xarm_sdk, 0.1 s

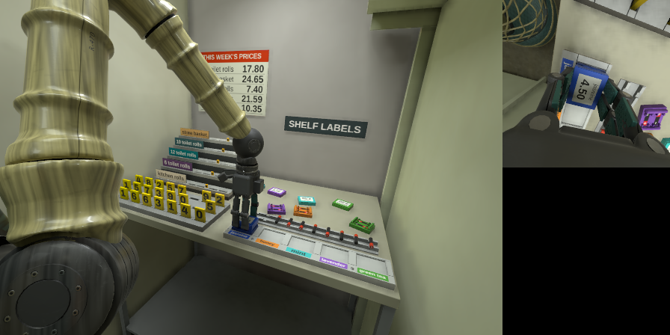R 387 -526 892, -1 1 -100, 78 -62 -1, 51. Camera -212 -368 1249, 92 -26 -30, -26 -96 4
arm.set_servo_cartesian([386.6, -525.9, 891.6, -179.5, 0.0, 51.4])
arm.set_gripper_position(387)

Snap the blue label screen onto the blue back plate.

arm.set_servo_cartesian([386.9, -526.0, 884.1, -179.6, 0.0, 51.3])
arm.set_gripper_position(315)
